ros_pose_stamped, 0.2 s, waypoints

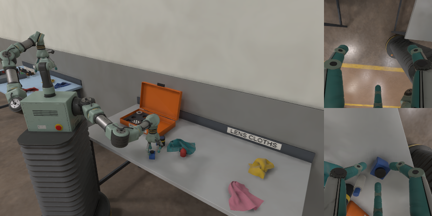R 8 -632 59, 0 0 -100, 6 100 0, 61, tips 0 -39 147, 33 19 146, -34 19 147. L 492 251 494, 0 0 -100, 0 -100 0, 142, tips 0 82 147, 71 -41 147, -71 -41 147. Base. Camera -1206 -702 966, 90 1 -43, 1 -100 1
right_pose: {position: {x: 0.0076, y: -0.6317, z: 0.0588}, orientation: {x: -0.028, y: -1.000, z: 0.000, w: 0.001}}
right_gripper: {position: 0.0614}
right_thumb: {thumb_x: 0.0000, thumb_y: -0.0387, thumb_z: 0.1469}
right_index: {index_x: 0.0333, index_y: 0.0190, index_z: 0.1462}
right_middle: {middle_x: -0.0339, middle_y: 0.0194, middle_z: 0.1465}
left_pose: {position: {x: 0.4925, y: 0.2508, z: 0.4942}, orientation: {x: -1.000, y: 0.000, z: 0.001, w: 0.000}}
left_gripper: {position: 0.1421}
left_thumb: {thumb_x: 0.0000, thumb_y: 0.0820, thumb_z: 0.1466}
left_index: {index_x: 0.0711, index_y: -0.0411, index_z: 0.1465}
left_middle: {middle_x: -0.0711, middle_y: -0.0410, middle_z: 0.1465}
base: {forward: 0.0000, left: 0.0000, turn_left: 0.000}

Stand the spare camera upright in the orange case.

right_pose: {position: {x: 0.0072, y: -0.6311, z: 0.0423}, orientation: {x: -0.027, y: -1.000, z: 0.001, w: 0.003}}
right_gripper: {position: 0.0618}
right_thumb: {thumb_x: 0.0000, thumb_y: -0.0389, thumb_z: 0.1472}
right_index: {index_x: 0.0336, index_y: 0.0192, index_z: 0.1462}
right_middle: {middle_x: -0.0340, middle_y: 0.0193, middle_z: 0.1466}
left_pose: {position: {x: 0.4927, y: 0.2506, z: 0.4943}, orientation: {x: -1.000, y: 0.000, z: 0.001, w: 0.000}}
base: {forward: -0.0002, left: -0.0001, turn_left: 0.000}
